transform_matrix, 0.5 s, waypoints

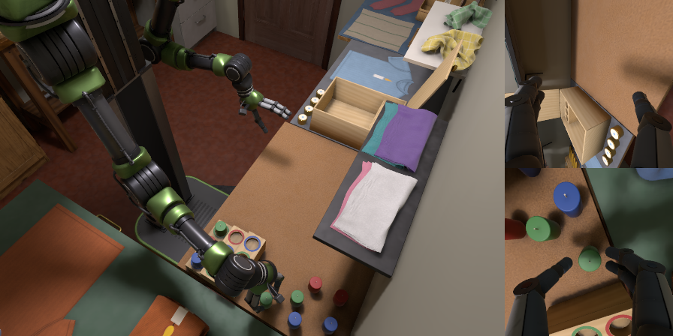R 641 -307 888, 20 -7 -98, -31 -95 0, 48, tips 0 -33 146, 12 32 147, -12 32 147. L 376 213 1001, 84 0 -54, -54 0 -84, 126, tips 0 75 145, 12 -75 147, -12 -74 147. Base. Camera 757 -571 1909, -31 50 -81, 86 51 -1
right matrix: 0.930 -0.311 0.198 0.641 -0.303 -0.951 -0.068 -0.307 0.209 0.004 -0.978 0.888; gripper: 0.048; thumb: 0.000 -0.033 0.146; index: 0.012 0.032 0.147; middle: -0.012 0.032 0.147
left matrix: 0.005 -0.545 0.838 0.376 -1.000 -0.003 0.004 0.213 0.001 -0.838 -0.545 1.001; gripper: 0.126; thumb: 0.000 0.075 0.145; index: 0.012 -0.075 0.147; middle: -0.012 -0.074 0.147
base: 0.000 0.000 0.000

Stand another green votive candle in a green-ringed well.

right matrix: 0.930 -0.311 0.197 0.640 -0.303 -0.951 -0.068 -0.307 0.209 0.004 -0.978 0.864; gripper: 0.050; thumb: 0.000 -0.034 0.146; index: 0.012 0.033 0.147; middle: -0.012 0.033 0.147
left matrix: 0.004 -0.544 0.839 0.376 -1.000 -0.003 0.003 0.213 0.001 -0.839 -0.544 1.001; thumb: 0.000 0.076 0.145; index: 0.012 -0.074 0.147; middle: -0.012 -0.074 0.146
